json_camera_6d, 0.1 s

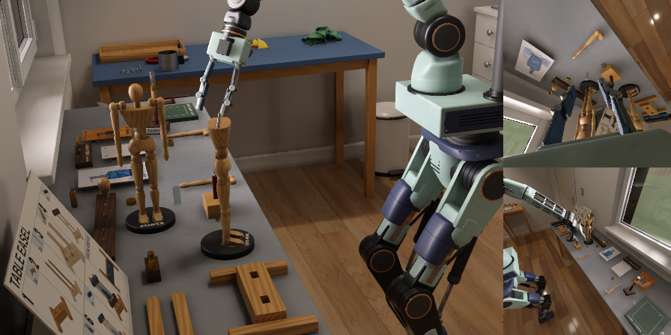R -101 -161 1745, -29 96 3, 92 28 -26, 53. Base. Camera 723, -5 -93 -37
{"arm": {"position": [-0.101, -0.161, 1.745], "rotation": [0.256, 0.045, 0.966, 0.923, 0.284, -0.258], "gripper": 0.053}, "base": [0.000, 0.000, 0.000]}

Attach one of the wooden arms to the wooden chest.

{"arm": {"position": [-0.105, -0.163, 1.806], "rotation": [0.312, 0.107, 0.944, 0.872, 0.362, -0.329], "gripper": 0.053}, "base": [0.000, 0.000, 0.000]}
